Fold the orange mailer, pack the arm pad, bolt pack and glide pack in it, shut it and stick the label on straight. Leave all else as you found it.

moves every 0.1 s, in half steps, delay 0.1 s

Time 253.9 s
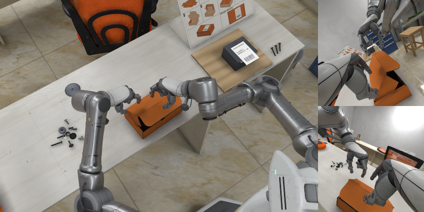C562 R497774398464593492431479569031t513518634i516583635m507547580r489543572e605779410 L470785398524597509422524442031t513482634i516417635m507453580r489456571e444773300

hold
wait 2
R502500498
hold
hold
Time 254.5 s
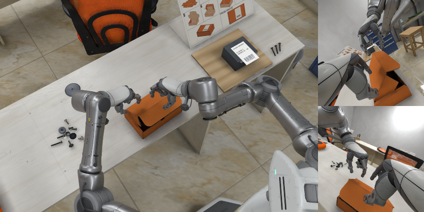C562 R497774398464593492431479569031t513518634i516583635m507547580r489543572e605779410 L470785398524597509422524442031t513482634i516417635m507453580r489456571e444773300

hold
L499500516498496502500
L496504534494492504500
L497514552492490506500
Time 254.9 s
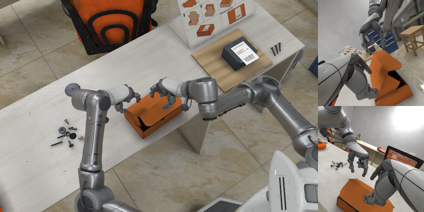C562 R497774398464593492431479569031t513518634i516583635m507547580r489543572e605779410 L469786401522597508424522439031t513482634i516417635m507453580r489456571e445771303

L497524564492490508500
L499538562496490510500
L505550554500492510500
L510556548500496510500
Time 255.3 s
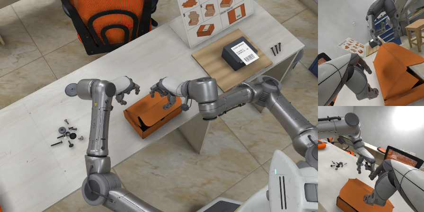C562 R497774398464593492431479569031t513518634i516583635m507547580r489543572e605779410 L468794414517598505427516434031t513482634i516417635m507453580r489456571e451770314

L518558545496500510500
L534556540493506514500
L546552536491512516500
L541542526493512514500
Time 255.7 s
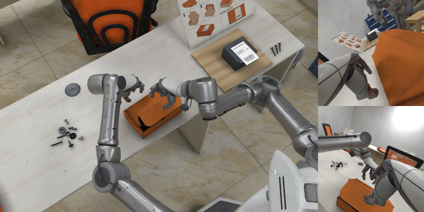C562 R497774398464593492431479569031t513518634i516583635m507547580r489543572e605779410 L474807423508600499423506436031t513482634i516417635m507453580r489456571e460771325

L531530517494508510500
L516514507498504506500
hold
L502498498500500502500
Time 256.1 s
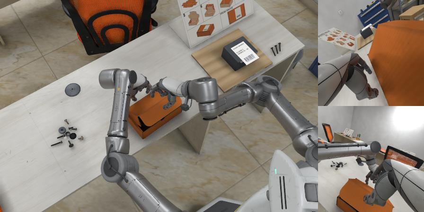C562 R497774398464593492431479569031t513518634i516583635m507547580r489543572e605779410 L478811426503600496420500439031t513482634i516417635m507453580r489456571e464770329

hold
R502500500
R500510500 L506498494
R498522502 L507498488
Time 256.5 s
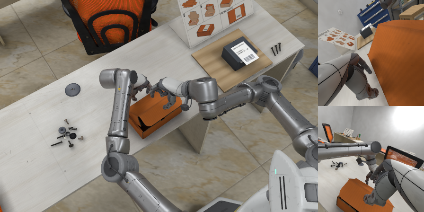C562 R497775398464593492431479569031t513518634i516583635m507547580r489543572e605780410 L478811426503600496420500439031t513482634i516417635m507453580r489456571e464771329

R496534504 L509498486
R496544504502500504500 L509498488
R500544504511500512500
R502540502517500517500 L504498496
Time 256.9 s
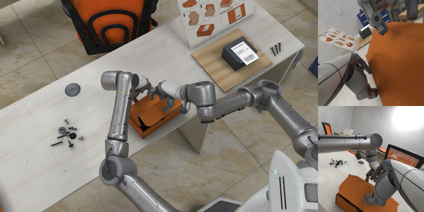C562 R496784399461592495432474568031t513518634i516583635m507547580r489543572e608787407 L479811424503600496420500439031t513482634i516417635m507453580r489456571e462772327

R504536500521500521500
R502536498523500523500
R500534502519500519500
R496532504513500513500
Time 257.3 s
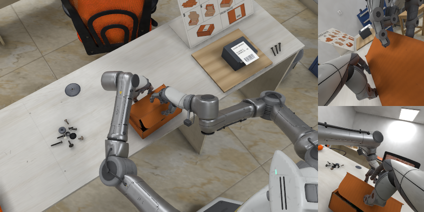C562 R496791400448585508437455563032t513517634i516583635m507547580r489543572e615799401 L480811423503600496420500439031t513482634i516417635m507453580r489456571e462772327

R496532504502500504500t500502500
R496532504494500494500t500503500
R498530504485500487500e494486510
R500528502481500481500e489476517
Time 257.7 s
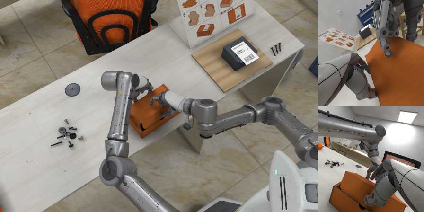C562 R495798401451587505435459564033t513516634i516583635m507547580r489543572e616801400 L480811424503600496421500439031t513482634i516416635m507453580r489456571e462772327

R500522500481500481500t501504500e487476515 Li501500501
R500514498485500485500
R504502498489500486500t501505499 Li501501500
R508494498491500488500
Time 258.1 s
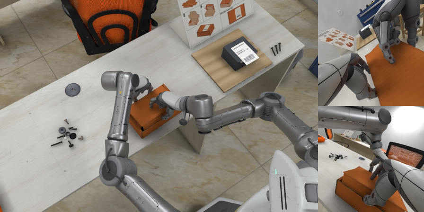C562 R496802400461592495431475568032t513518634i516585635m507547580r489543572e613797403 L480811424503600496421500439031t513482634i516415636m507453580r489456571e462772327

R512484497489500486500
R516478493487500483500 Li501501500
R516476491487500481500t500499500 Li501501500
R514478493487500481500t499498500
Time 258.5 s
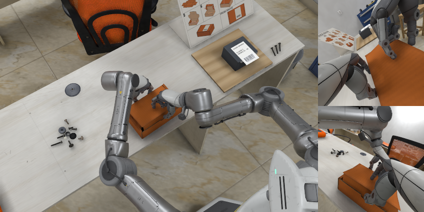C562 R499798399472595487429489570028t514521633i516583635m507547580r489543572e611790406 L480811424503600496421500439031t513482634i516416635m507453580r489456571e462772327

R510492494487500479500
R506506496487500479500
R502514496489500483500
R502518498493500486500
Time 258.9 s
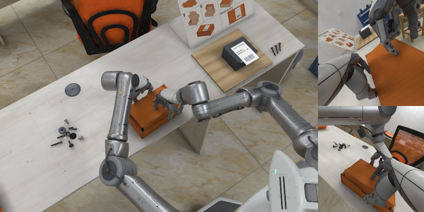C562 R501799398486596477429506570030t513519633i516584635m507547580r489543572e606785408 L480811424503600496421500439031t513482634i517417635m507453580r489456571e462772327

R502522498496500490500t500499501 Li500501500
R502522500496500492500
R500518500496500496500
R500512500496500498500
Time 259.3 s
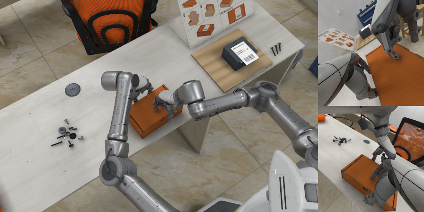C562 R501803398491596474429512570031t513518634i516583635m507547580r489543572e605786407 L480811423503600496420500439030t513482634i517417635m507453580r489456571e462772327

R502506498498500498500i500500501
hold
R504496498i500501501
R506484500
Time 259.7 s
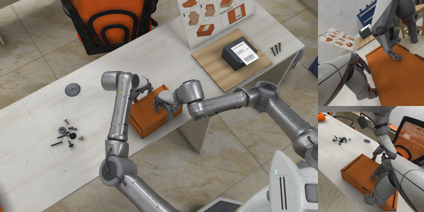C562 R501803398492596474429513569031t513518634i516583636m507547580r489543572e605785407 L480811423503600496420500439030t513482634i517417635m507453580r489456571e462772327

R506466500
R508450500 L500496498
R508446502 L494492498500498500500i500499500
R508450502 L486486499500496498500
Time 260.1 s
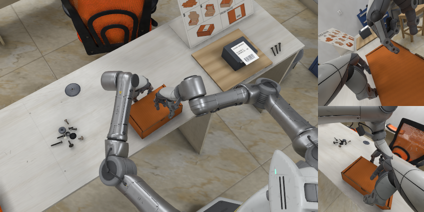C562 R502794398492596473429513570031t513518634i516584636m507547580r489543572e604781409 L479811424503600496421500439030t513482634i517417635m507453580r489456571e462772327

R508458500 L473472489498490498500
R506470500 L463458476496486496500
R502482498 L458446462496482496500e462478468
L456442454496480496500
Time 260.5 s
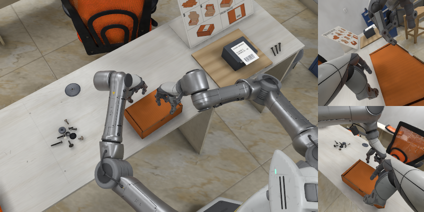C562 R503788399492596473429513569031t513518634i516584636m507547580r489543572e603777410 L472803419506600494427500431031t513482634i517416635m507453580r489456571e456769322

L458442452496480494500
L462448456496482494500
L472460467496486496500
L483472479496490498500
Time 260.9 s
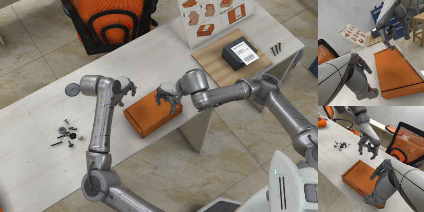C562 R503788398492596473429514569031t513518634i516584636m507547580r489543572e603777410 L463792410510599492437500422031t513482634i517416635m507453580r489456571e449766313

L491486488
L500494496
hold
hold
hold
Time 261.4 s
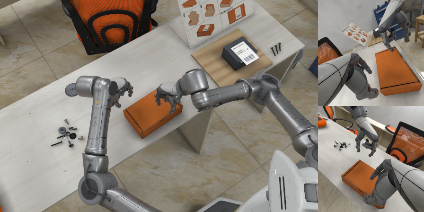C562 R503788398492596473429514569031t513518634i516584636m507547580r489543572e603777410 L462790409511599491439500421031t513482634i517416635m507453580r489456571e448765312

hold
hold
R502496500
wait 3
R522498501506502504500t501504500i500494500
R546500506514504507500t501507500i500491500e548510508
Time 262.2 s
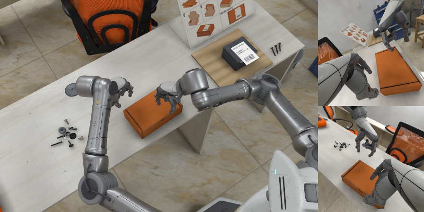C562 R503788399492596474429513570031t513518634i516584636m507547580r489543572e605777411 L462790409511599491439500421031t513482634i517416635m507453580r489456571e448765312

R579502512525508515500t502510500i500492499e584520508
R605504517533510518500t502510500i500493499
R621504518539510520500t501504500i500494500
R621504518539510520500i500498500
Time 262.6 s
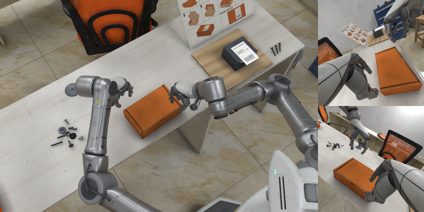C562 R521788403479598495434489574015t515529634i516573635m507547580r489543572e628783411 L462790409511599491439500421031t513482634i517416635m507453580r489456571e448765312

R587504512527508515500t501509498i501491498m500500499r500500499
R548504506514504507500t500501500i500499500m499500500r500501500
R528504503510502504500t500504499i500496499
R526502503510502504500t499497501i499503501
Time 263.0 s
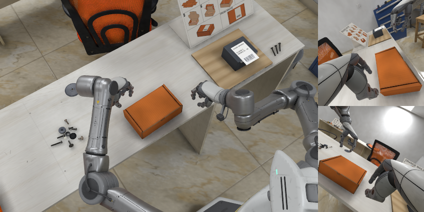C562 R537789406469594514439469573009t516533634i517568635m507547580r489544571e644788408 L462790409510599491439499421031t513482634i517416635m507453580r489456571e448765312

R528500501508502506500e521540473
R520494497510500506500r500499500e481608439
R520494499512500505500e430672383
R526498505510504506500e392686339
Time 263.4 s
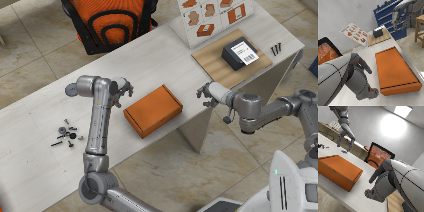C562 R542788407465591521441461571012t515531635i516570636m506547580r489544572e641809394 L462790409510599491439499421031t513482634i517416635m507453580r489456571e448765312

R532506506508506506500e365658314
R532506504510506504500e341612307
R524508503508506500500e346560335
R512506501e412518412
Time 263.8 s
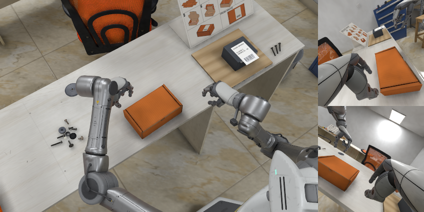C562 R548789408462588527445455570012t515530635i516570636m506547580r489543571e610834355 L462790409510599491439499421031t513482634i517416635m507453580r489456571e448765312

hold
R502500500
hold
hold
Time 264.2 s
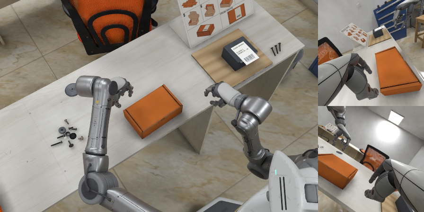C562 R549790409464589528445455570012t515530635i516570636m506547580r489543571e607834352 L462790409510599491439499421031t513482634i517416635m507453580r489456571e448765312

hold
hold
Ri501500500
hold
hold
Ri499500500
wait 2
R510504510504502504500e534508504
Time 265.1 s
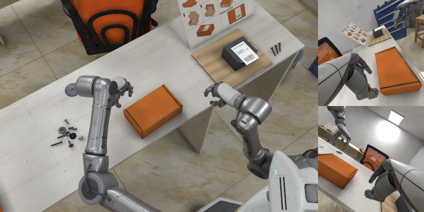C562 R549790409464589529445455570012t515530635i517570636m506547580r489543571e607834352 L462790409510599491439500421031t513482634i517416635m507453580r489456571e448765312

R519512525510504508500e576514506
R530522545521506511500e622516502
R539530560527506515500e650512491
R541534568531506519500e626512462
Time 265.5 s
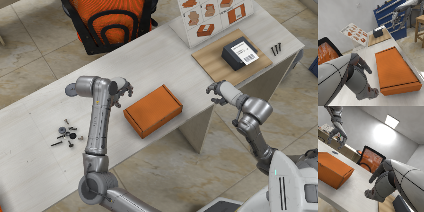C562 R553793416460583539450445567012t515530635i517570636m506547580r489543571e631837353 L462790409511599491439500421031t513482634i517416635m507453580r489456571e448765312

R541534566531508519500e581514440
R532528550523506515500
R522518533516504509500
R511508515
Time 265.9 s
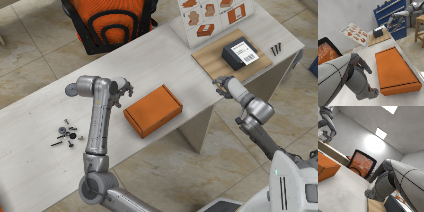C562 R560799430454570554460429557012t515530635i517570636m506547580r489543571e643839344 L462790409510599491439500421031t513482634i517416635m507453580r489456571e448765312

R504502504504502502500
hold
hold
hold
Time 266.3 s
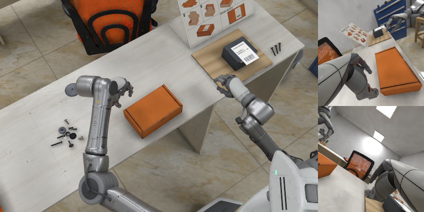C562 R561799431454568557461427555012t515530635i517570636m506547580r489543571e643839342 L462790409510599491439499421031t513482634i517416635m507453580r489456571e448765312

hold
Re519494513
Re556478541
Re583464562
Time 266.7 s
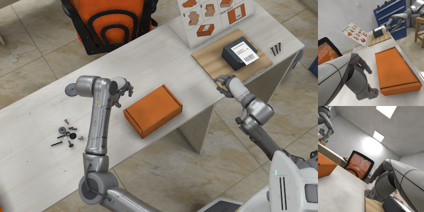C562 R561799431454568557461426555012t515530635i517570636m506547580r489543571e649837346 L462790409511599491439500421031t513482634i517416635m507453580r489456571e448765312

Re587454570
Re581446570
Re576438572
Re570428575
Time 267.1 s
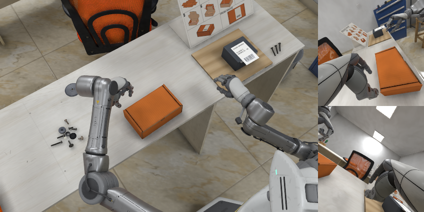C562 R561799431454568557461426555012t515530635i517570636m506547580r489543571e666826361 L462790409510599491439499421031t513482634i517416635m507453580r489456571e448765312

Re562422575
Re554416575
Re546410574
Re536406572
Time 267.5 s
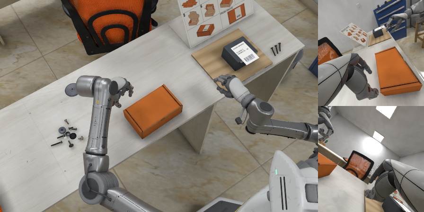C562 R561799431454567558461426555012t515530635i517570636m506547580r489543571e678808377 L462790409510599491439499421031t513482634i517416635m507453580r489456571e448765312

R500498498e525402571
Re517400567
Re509408558
R502498498e502444534
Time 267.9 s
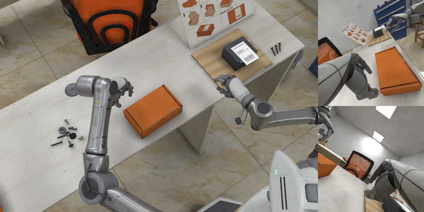C562 R561800431453567558462426555012t515530635i517570636m506547580r489543571e682788390 L462790409510599491439499421031t513482634i517416635m507453580r489456571e448765312

Re499480512
R500498498
Ri500501500
hold
R506498500500500502500
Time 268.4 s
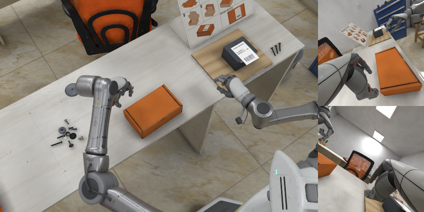C562 R561800431453568557461426555012t515530635i517570636m506547580r489543571e683785392 L462790409510599491439499421031t513482634i517416635m507453580r489456571e448765312

R520498505504502502500
R543498512508502504500
R567496519510502508500e554472465
R583496524514504509500e566462459
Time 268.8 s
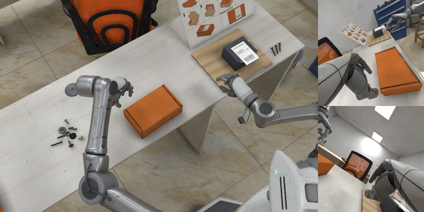C562 R568799433452564560464423553012t515530635i517570636m506547580r489543571e691782387 L462790409510599491439499421031t513482634i517416635m507453580r489456571e448765312

R591498528516504509500e566456455
R596498529516504509500e560456453
R596498529516506509500e550456458
R596498529516506509500e540452466
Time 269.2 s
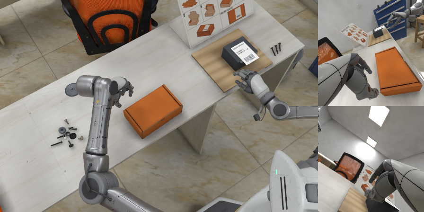C562 R588798440450553568471415545012t515530635i517570636m506547580r489543571e705771377 L462790409510599491439499421031t513482634i517416635m507453580r489456571e448765312

R596496531518504509500e533452472
R586500534516504509500e523462481
R566504537512504507500
R540508536510504506500i499500500
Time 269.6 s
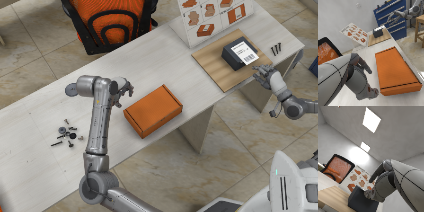C562 R607798448449542575478409535012t515530635i517570636m506547580r489543571e710762372 L462790409510599491439499421031t513482634i517416635m507453580r489456571e448765312

R515510529
R501506520
R498502506502502500500i501500500
hold
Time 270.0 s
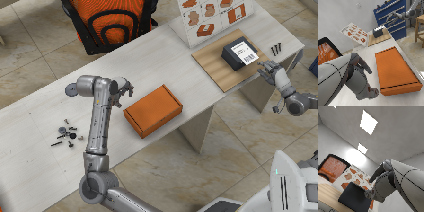C562 R610800454449538577480407532012t515530635i516570636m506547580r489543571e709765373 L462790409510599491439499421031t513482634i517416635m507453580r489456571e448765312

hold
R498496498i499500500
R496498502
R494498508
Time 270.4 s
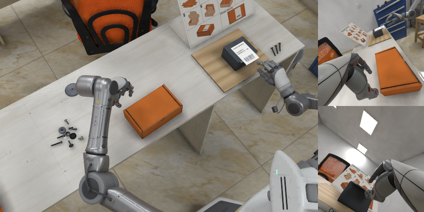C562 R610800454450537578480407532012t515530635i517570636m506547580r489543571e709766373 L462790409510599491439499421031t513482634i517416635m507453580r489456571e448765312

R489500515
R485504521
R483504525
R483502523
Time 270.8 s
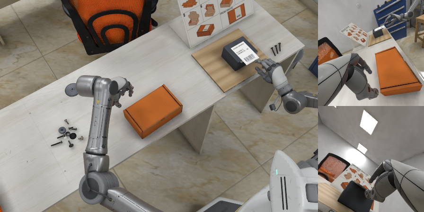C562 R608801458450537578480407532012t515530635i517570636m506547580r489543571e706770375 L462790409510599491439499421031t513482634i517416635m507453580r489456571e448765312

R485502517
R489502515
R489502515
R490500510
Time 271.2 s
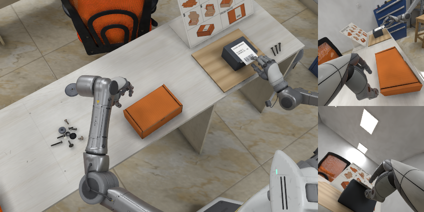C562 R605802463450537578480407532012t515530635i517570636m506547580r489543571e703773377 L462790409510599491439499421031t513482634i517416635m507453580r489456571e448765312

R494500506
hold
hold
hold
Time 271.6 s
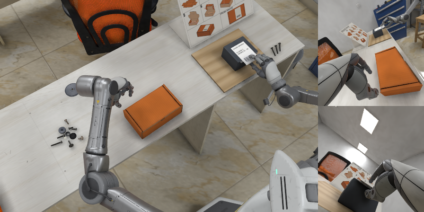C562 R604803464450537578480407532012t515530635i517570636m506547580r489543571e703774378 L462790409510599491439499421031t513482634i517416635m507453580r489456571e448765312

hold
hold
R498496496
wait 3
Rt501504500i501496500
Rt501506500i501494500
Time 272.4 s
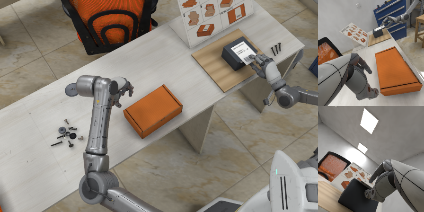C562 R603802464450537578480407532011t515531635i517569636m506547580r489543571e703774378 L462790409510599491439499421031t513482634i517416635m507453580r489456571e448765312

Rt501506500i501494500
Rt501505500i500494500
Rt501505500i500494500
Rt501505500i500494500
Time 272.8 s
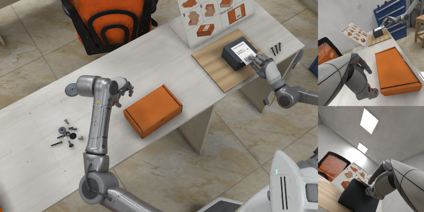C562 R603802464450537578480407532000t517538635i518562636m506547580r489543571e703774378 L462790409510599491439499421031t513482634i517416635m507453580r489456571e448765312

Rt501505500i500494500
Rt501505500i501495500
Rt500505498i501494498
Rt502518492i504480491m501500497r500501498
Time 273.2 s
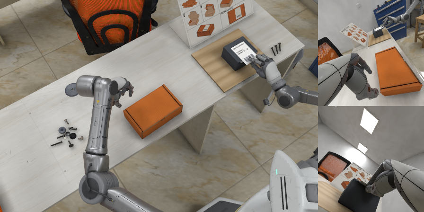C562 R603802464450537578480407532000t517542635i518557636m506547580r489543571e703774378 L462790409510599491439499421031t513482634i517416635m507453580r489456571e448765312

R500496498t504531484i506469483r500500497
R500490498t505537480i507467479m500500496r500500497
R498484498t504536481m500500497r500500497
R498474500t504534482m500500497r500500497
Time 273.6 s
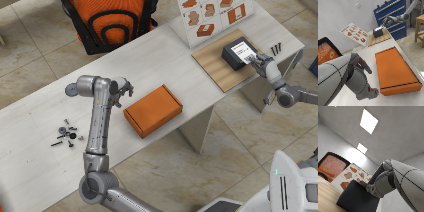C562 R603800465450537578480407532000t518545633i518555635m507547576r489543568e703773378 L462790409510599491439499421031t513482634i517416635m507453580r489456571e448765312

R498466500t504533483m500500497r500500497
R496460500t504532483i507466479m500500497r500500497
R494458504t504532483m500500497r500501497e498480510
R494458508t504532483m500500497r500501497e497474514
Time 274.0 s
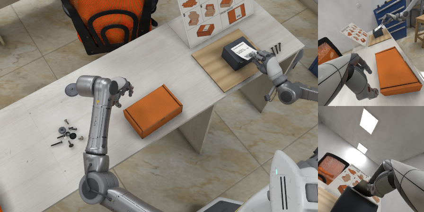C562 R602793466450538578480407532000t518546633i518555635m507547572r489544564e704769379 L462790409510599491439499421031t513482634i517416635m507453580r489456571e448765312

R492454510t504532483m500500497r500501497e497478512
R490452510t504532483m500501497
R492452510t503532483r500501499
R492452510t503532483r499502499
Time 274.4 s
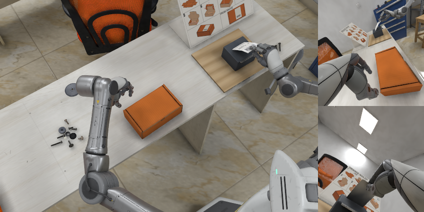C562 R601784469450538578480407532000t518546633i518555635m507548568r489545561e703764381 L462790409510599491439499421031t513482634i517416635m507453580r489456571e448765312

R492456508t503532483m500501499
R494466506t503532483
R490478498t503532483
R481490485t503532483
